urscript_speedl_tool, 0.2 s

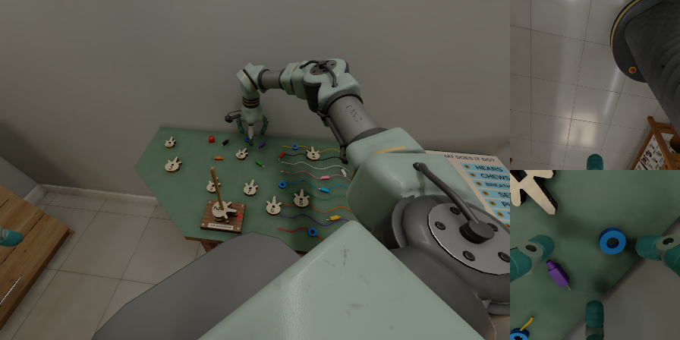R -11 555 644, 1 100 6, 5 -6 100, 75, tips 0 -46 147, 40 23 147, -39 22 147. L -380 257 53, 0 100 0, 83 0 56, 142, tips 0 82 147, 71 -41 147, -71 -41 147. Base. Head -34 50. Camera 597, 0 77 64, 100 0 0

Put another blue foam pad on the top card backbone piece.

speedl(in_tool([0.003, -0.002, 0.073, 0.00, 0.00, 0.00]), a=5) # right
rq_move(119) # right
set_thumb([0.000, 0.000, 0.000]) # right
set_index([0.000, 0.000, 0.000]) # right
set_middle([0.000, 0.000, 0.000]) # right
speedl(in_tool([0.000, 0.000, 0.000, 0.00, 0.00, 0.00]), a=5) # left
rq_move(0) # left
set_thumb([0.000, 0.000, 0.000]) # left
set_index([0.000, 0.000, 0.000]) # left
set_middle([0.000, 0.000, 0.000]) # left
set_base([0.000, 0.000, 0.00])
set_head([0.00, 0.00])
